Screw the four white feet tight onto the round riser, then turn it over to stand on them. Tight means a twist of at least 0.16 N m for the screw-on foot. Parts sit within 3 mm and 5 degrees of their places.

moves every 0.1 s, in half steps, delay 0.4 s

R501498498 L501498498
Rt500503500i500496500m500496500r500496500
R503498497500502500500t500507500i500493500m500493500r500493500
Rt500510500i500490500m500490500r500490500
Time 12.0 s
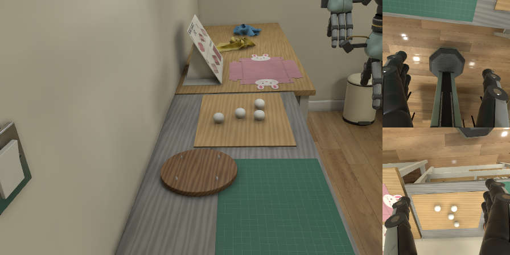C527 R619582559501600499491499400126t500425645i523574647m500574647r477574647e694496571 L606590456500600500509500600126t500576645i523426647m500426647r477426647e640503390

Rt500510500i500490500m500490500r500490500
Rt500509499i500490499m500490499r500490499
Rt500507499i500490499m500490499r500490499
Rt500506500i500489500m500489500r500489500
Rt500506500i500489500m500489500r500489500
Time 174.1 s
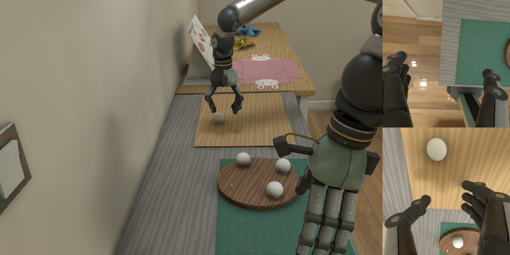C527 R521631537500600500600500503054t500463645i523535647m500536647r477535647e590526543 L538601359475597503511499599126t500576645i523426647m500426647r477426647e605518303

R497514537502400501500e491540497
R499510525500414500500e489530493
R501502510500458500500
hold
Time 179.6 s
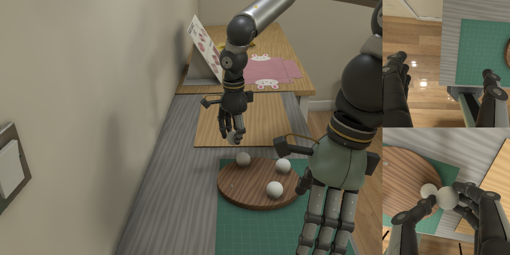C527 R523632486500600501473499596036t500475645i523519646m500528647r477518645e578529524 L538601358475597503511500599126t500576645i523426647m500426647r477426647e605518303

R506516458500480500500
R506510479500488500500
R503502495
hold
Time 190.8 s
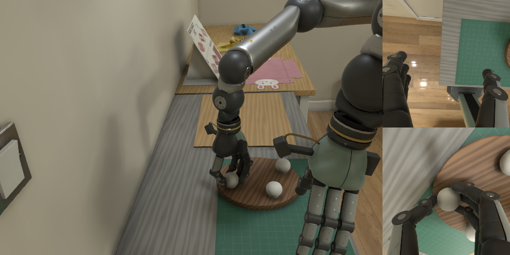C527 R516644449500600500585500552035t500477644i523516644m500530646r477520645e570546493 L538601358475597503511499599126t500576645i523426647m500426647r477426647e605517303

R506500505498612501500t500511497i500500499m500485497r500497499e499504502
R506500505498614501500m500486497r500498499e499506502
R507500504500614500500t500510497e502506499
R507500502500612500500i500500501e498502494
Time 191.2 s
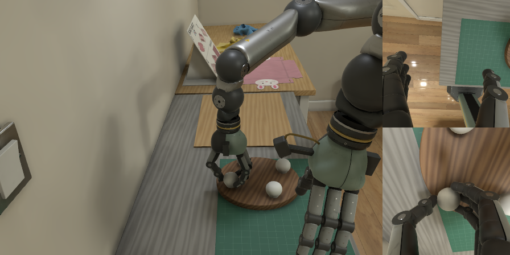C527 R516644450500600500595500468035t500477644i523517645m500530647r477520646e571549495 L538601358475597503511499599126t500576645i523426647m500426647r477426647e605518303

R507500502499614498500e503502495
R506500500498614499500t500511497i500499500m500485497r500497499e499504496
R506500500498614501500e500500500
R508500498500612500500e502492493
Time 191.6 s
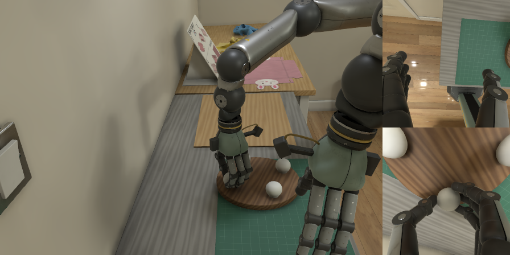C527 R517644451500600500548500412035t500477644i523517644m500530647r477520645e571550497 L538601358475597503511499599126t500576645i523426647m500426647r477426647e605518303

R506498498500614500500e500500492
R505500496500614500500t500509497m500486497e501498489
R505500496498612501500e500494494
R503498497498614501500e498502492
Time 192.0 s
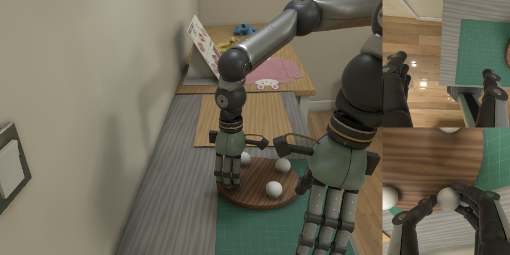C527 R518644451500600500456500410035t500477644i523517645m500530647r477520645e571550497 L538601358475597503511499599126t500576645i523426647m500426647r477426647e605517303

R503498497498612499500e497508490
R501500498500602500500
R502500499500560500500
hold
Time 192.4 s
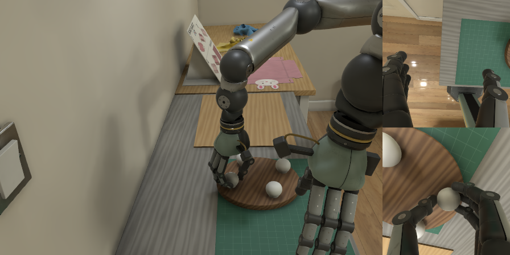C527 R518644450500600500403500474036t500477644i523517645m500530647r477520645e571548497 L538601358475597503511499599126t500576645i523426647m500426647r477426647e605518303

hold
R502498501500500500500
R502498501500502500500t500505499m500493499r500499500
Rt500499500i500501500m500500501r500501500
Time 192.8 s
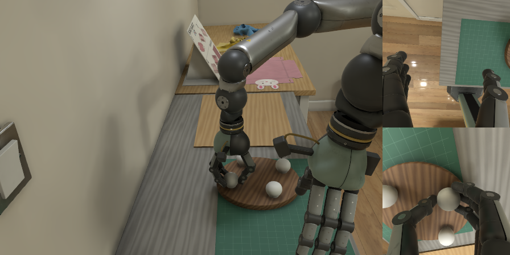C527 R518644449500600500405500531036t500477644i523517645m500530647r477520645e571550496 L538601358475597503511499599126t500576645i523426647m500426647r477426647e605518303

Rm500501500
R502500501498494501500t500499500i500501500r500501500
R502500501499476502500t500499500i500501500m500501499r500501500e499490498
R502498501501452502500t500498500i500502500m500501500r500502500e499474490 Le495498504
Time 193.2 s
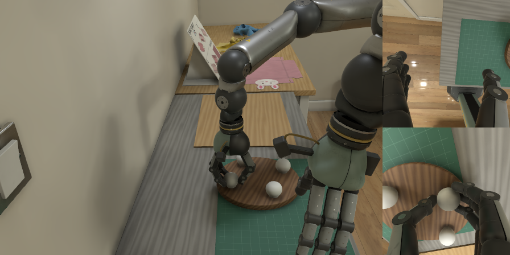C527 R518644449500600500405500533036t500477644i523517645m500530647r477520645e571551496 L538601358475597503511499599126t500576645i523426647m500426647r477426647e605518303

R502496501500418500500t500494500i500507500m500505500r500507500
R501498504500394500500t500490500i500512501m500506500r500510501
R499496504501386502500t500492500i500511501m500504499
R502498506501388502500t500495500i500508501m500500499
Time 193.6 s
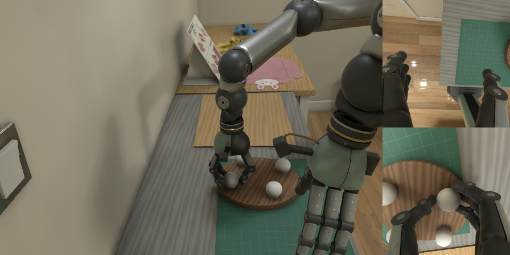C527 R518644449500600500402500521040t500475644i523519645m500532647r477522646e571550496 L538601358475597503511499599126t500576645i523426647m500426647r477426647e604517303

R499498504500386500500m500498500
R499498504502382499500m500497500e500470481
R499498504501382502500m500497500
R501498502501382502500
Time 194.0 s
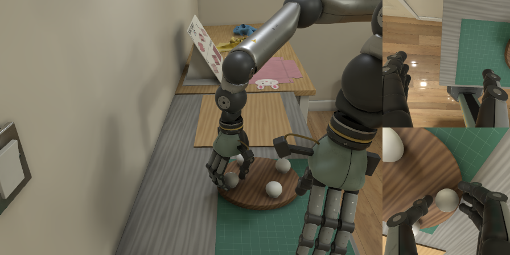C527 R517644450500600500415500447053t500467644i523529646m500537647r477531646e571544495 L538601358475597503511499599126t500576645i523426647m500426647r477426647e605517303

R502498501500380500500e504472474
R501498502500384500500m500499500
R501498502501386502500
R501498502501386502500e501496489
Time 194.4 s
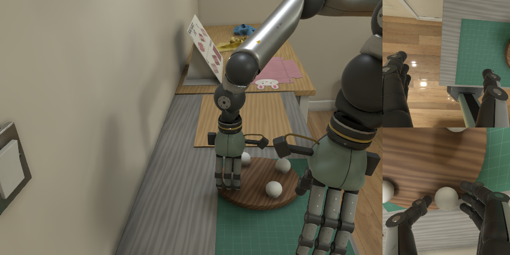C527 R517644450500600500476500403051t500466644i523532646m500534647r477532646e571538492 L538601358475597503511499599126t500576645i523426647m500426647r477426647e605517303

R502498499500386500500e498510494
R502498499500386500500e499508496
R502498501501388502500e499506496
R502498501501386502500e499506496
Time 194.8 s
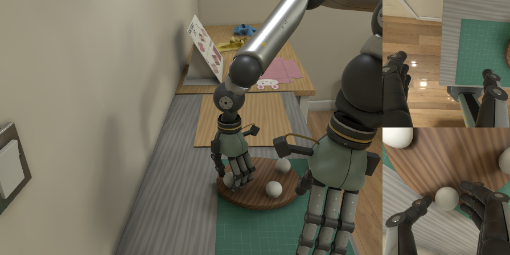C527 R517645450500600500561500420050t500466644i523532646m500533646r477532646e572531488 L538601358475597503511499599126t500576645i523426647m500426647r477426647e605518303

R504498499500386500500e500506492
R504498499501388502500e500504492
R502498501501384502500e499506498
R502498501501386502500e499506496
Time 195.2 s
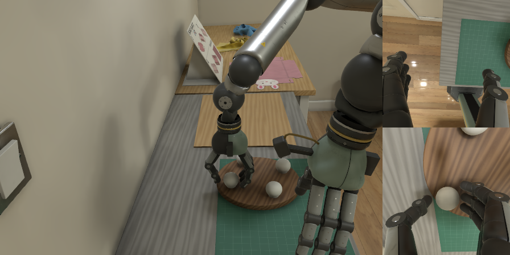C527 R516644450500600500600500493050t500466644i523532646m500533646r477532646e572532488 L538601358475597503511499599126t500576645i523426647m500426647r477426647e605517303

R504498501500388500500e499506496
R504498501500388500500e500502494
R504498501501388502500e499504498
R504498501501386502500e499504498
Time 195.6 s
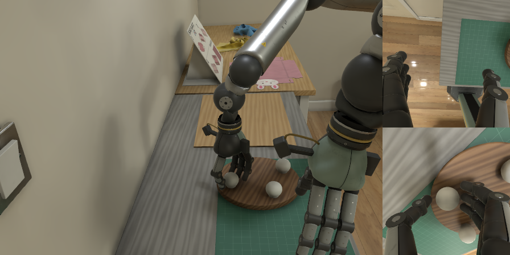C527 R517644450500600500563500578050t500466644i523532646m500533646r477532646e572532488 L538601358475597503511499599126t500576645i523426647m500426647r477426647e605518303

R503498503500400500500
R503498503500442500500
hold
R502500501500498500500
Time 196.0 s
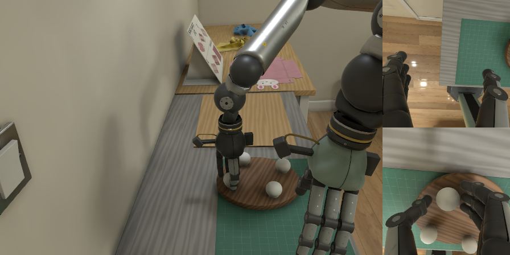C527 R517644449500600500494500600050t500466644i523532646m500533646r477532646e572532488 L538601358475597503511499599126t500576645i523426647m500426647r477426647e605518303

hold
hold
R503498503500502500500t500502500i500498500m500498500r500498500e499510502
R503498503501504502500t500505500i500495500m500494500r500494500e497514505
